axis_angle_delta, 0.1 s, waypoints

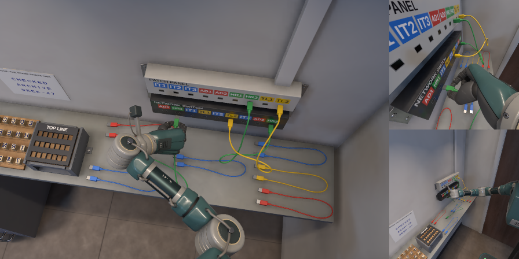R 665 -83 1060, 69 2 -72, 1 -100 -1, 3, tips 16 34 124, 16 58 126, 7 44 64, -10 42 58, -22 41 52. Base. Camera 247 -204 2076, 38 6 -93, 16 -99 0

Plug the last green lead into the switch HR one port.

position: 0.9 0.0 -0.1; rotation: -0.59 -0.81 0.00 2.0; gripper: 0.0; thumb: 0.0 0.6 -0.1; index: 0.1 -0.7 -0.2; middle: 0.0 0.1 -0.1; ring: 0.0 0.0 0.0; little: 0.1 0.1 -0.1
base: 0.0 0.0 0.0
